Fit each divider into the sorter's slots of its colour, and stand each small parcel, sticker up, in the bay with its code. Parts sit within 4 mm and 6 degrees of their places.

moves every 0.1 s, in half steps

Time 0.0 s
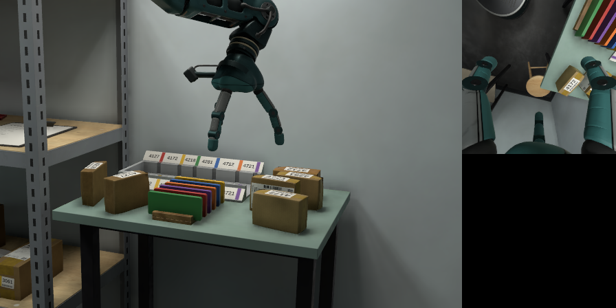C512 R504556545500600500552500585148t500416653i573542653m427542653e460477526

hold
R498500503t500506500i495497500m505497500
R494500508500498500500t500512500i490494500m510494500
R496500509t500511500i490494500m510494500
Rt500509500i491495500m509495500
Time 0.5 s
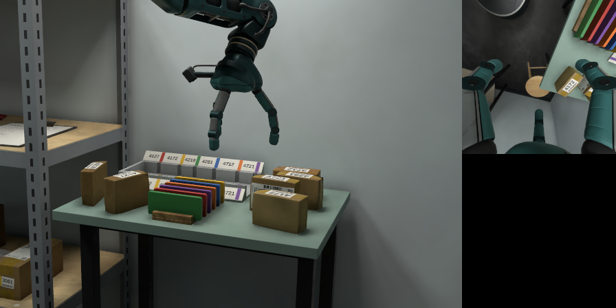C512 R503556546500600500552500586130t500426653i564537653m436537653e459477527

R499500502t500506500i491495500m509495500
Rt500505500i491495500m509495500
Rt500505500i491495500m509495500
Rt500507500i491495500m509495500
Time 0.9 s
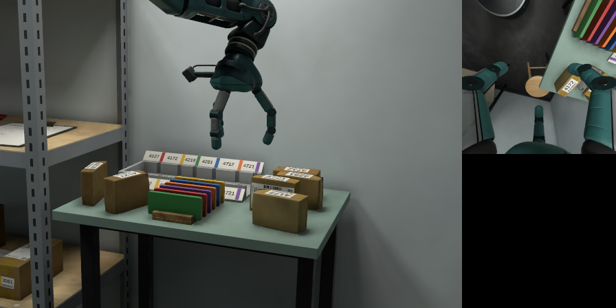C512 R503556546500600500552500586110t500434653i553531653m447531653e459478527

R500496500t500508500i491495500m509495500
R500484500t500508500i490494500m510494500e500482500
R500466500t500508500i490494500m510494500e500464500
R500452500t500508500i490494500m510494500e502446501
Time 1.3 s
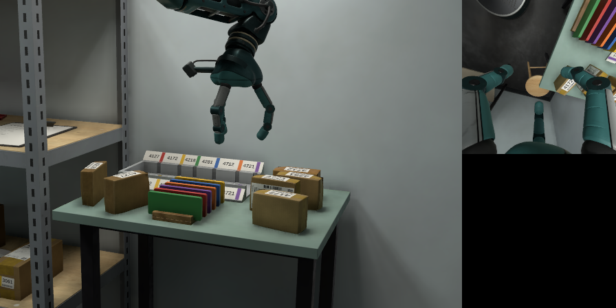C512 R503552546500600500552500586086t500444653i542524653m458524653e459474527

R498450499t500508500i490494500m510494500e502446501
R498452499t500509500i489494500m511494500e500452500
R498456499t500512500i489494500m511494500e500456500
R500468500t500512500i489493500m511493500e498470499
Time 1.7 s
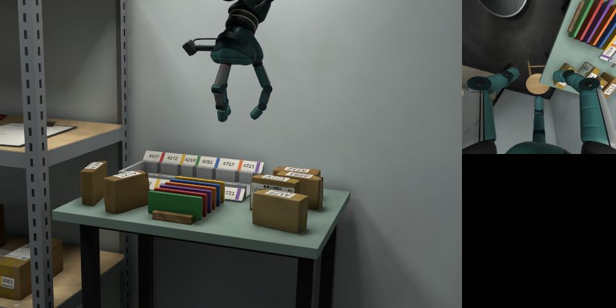C512 R503542546500600500552500586059t500455653i530517653m470517653e459463527

R500484500t500513499i489494499m511494499e498488499
Rt500513499i494497499m506497499
Rt500513500i496498500m504498500
Rt500506500i499499500m501499500
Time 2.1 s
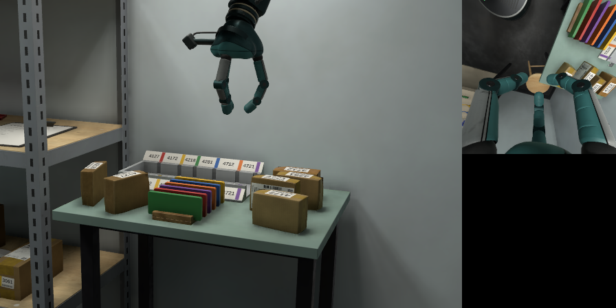C512 R503540546500600500552500586034t500472652i521512652m479512652e459462527

Rt500504498i490494496m510494496
Rt500502500i499499500m501499500
R498502503500498500500t500505499i495497498m505497498
R496508509500496500500t500511496i489494494m511494494
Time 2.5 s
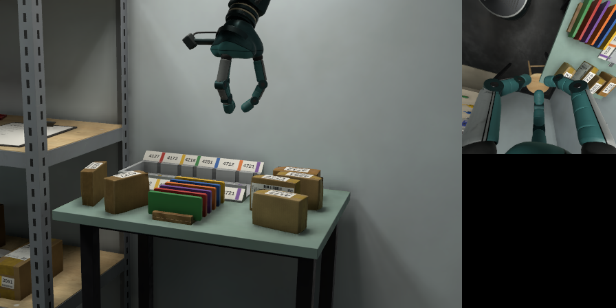C512 R503540546500600500551500586024t500476652i516509651m484509651e459462527

R494516518501492498500t500500501i503502501m497502501
R490524527502486497500t500498502
R486532537502482497500
R478540544502478497500e470558518
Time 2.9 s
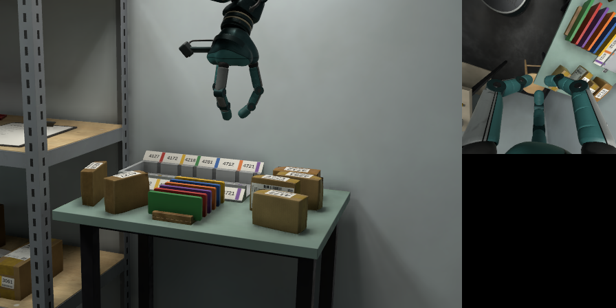C512 R501544550501600501545498589024t500478652i517510651m483510651e456467530

R469548549502474497500e461568519
R464552553504470495500e456570520
R456558554505466496500
R446560554505464496500
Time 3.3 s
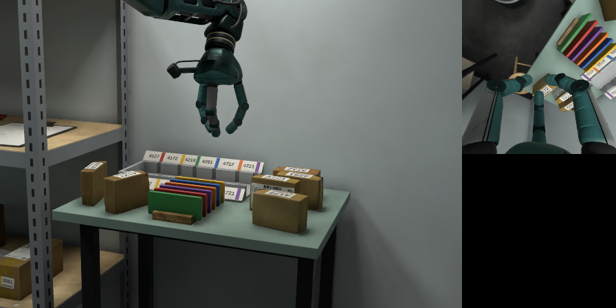C512 R494555562503600504524495597028t500478653i519511652m481511652e447482534

R435560552505462494500
R427560546505460494500
R418556537505460494500
R414552529502458494500
